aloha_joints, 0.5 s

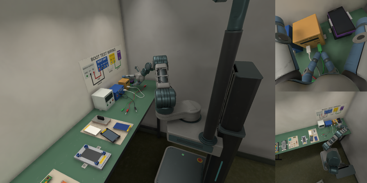R joints -36 101 49 73 -49 28 122, 626 -282 56, 71 6 -71, -61 -46 -65, 120, tips 0 -126 136, 123 0 139, 0 13 158, -14 0 159. Torso joints 541. Base. Camera 6 752 635, 42 -76 -49, -89 -44 -9
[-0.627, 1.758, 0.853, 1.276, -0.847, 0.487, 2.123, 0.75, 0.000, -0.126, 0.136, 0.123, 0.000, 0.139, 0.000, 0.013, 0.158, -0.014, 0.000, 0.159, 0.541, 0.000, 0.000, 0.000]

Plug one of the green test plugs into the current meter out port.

[-0.625, 1.749, 0.856, 1.273, -0.841, 0.484, 2.126, 0.65, 0.000, -0.126, 0.136, 0.126, 0.000, 0.135, 0.000, 0.001, 0.152, -0.005, 0.000, 0.154, 0.541, 0.000, 0.000, 0.001]
